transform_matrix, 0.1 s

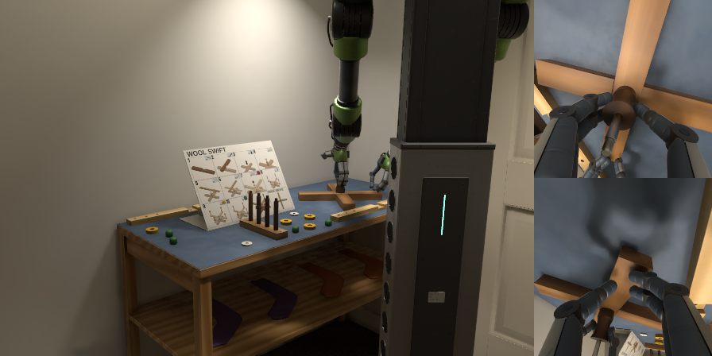R 645 -7 854, -1 42 -91, -87 -45 -19, 15, tips 0 -17 145, 12 16 147, -12 15 147. L 634 147 877, -15 -3 -99, 97 17 -16, 28, tips 0 23 145, 12 -22 147, -12 -23 146. Base. Camera -1453 491 1351, 98 -1 -21, -1 -100 0
right matrix: 0.491 -0.871 -0.013 0.645 -0.790 -0.451 0.417 -0.007 -0.369 -0.194 -0.909 0.854; gripper: 0.015; thumb: 0.000 -0.017 0.145; index: 0.012 0.016 0.147; middle: -0.012 0.015 0.147
left matrix: -0.173 0.973 -0.153 0.634 0.985 0.170 -0.029 0.147 -0.003 -0.156 -0.988 0.877; gripper: 0.028; thumb: 0.000 0.023 0.145; index: 0.012 -0.022 0.147; middle: -0.012 -0.023 0.146
base: 0.000 0.000 0.000

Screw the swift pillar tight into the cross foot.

right matrix: 0.491 -0.871 -0.016 0.642 -0.788 -0.451 0.419 -0.007 -0.372 -0.193 -0.908 0.849; gripper: 0.021; thumb: 0.000 -0.017 0.146; index: 0.012 0.025 0.149; middle: -0.012 0.016 0.147
left matrix: -0.655 0.746 -0.117 0.634 0.755 0.647 -0.104 0.147 -0.002 -0.157 -0.988 0.877; gripper: 0.038; thumb: 0.000 0.030 0.145; index: 0.012 -0.028 0.147; middle: -0.012 -0.028 0.146
